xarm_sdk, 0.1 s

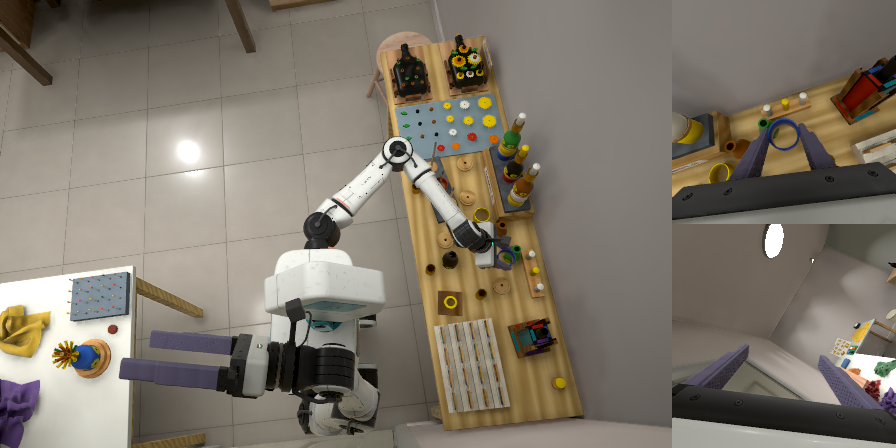R -105 -147 1023, -97 8 24, -20 36 -91, 128. L 598 210 151, 57 -5 -82, -9 -100 0, 53. Base. Camera 224 -209 1694, -10 33 -94, 99 0 -10
right.set_servo_cartesian([-104.8, -147.3, 1023.0, -75.2, -19.4, 80.1])
right.set_gripper_position(850)
left.set_servo_cartesian([597.9, 210.0, 150.8, -179.9, -35.1, -5.4])
left.set_gripper_position(355)
base.move(0.0, 0.0, 0.0)

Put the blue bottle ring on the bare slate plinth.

right.set_servo_cartesian([-105.3, -147.2, 1022.9, -75.2, -19.4, 80.1])
left.set_servo_cartesian([577.4, 250.1, 179.2, -179.8, -35.0, -4.0])
left.set_gripper_position(289)
base.move(-0.1, 0.0, 0.0)
